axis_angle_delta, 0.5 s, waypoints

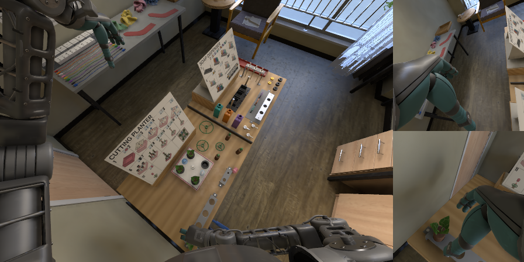R 13 43 132, -25 14 -96, 49 87 0, 84, tips 15 -3 124, 24 96 125, 6 96 126, -10 40 66. L 679 185 600, -1 0 -100, -98 18 0, 96, tips 15 12 123, 21 -106 124, 4 -106 125, -13 -107 122. Base. Head -10 66. Camera 218 -10 894, 40 -7 -91, -17 -99 0

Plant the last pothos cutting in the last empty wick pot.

right position: -0.4 0.1 -0.1; rotation: 0.95 0.00 0.30 0.2; gripper: 8.4; thumb: 0.0 0.0 0.0; index: 0.0 0.0 0.0; ring: 0.0 0.0 0.0
left position: 0.1 0.0 0.0
base: 0.0 0.0 0.0
head: 0.2 -0.1
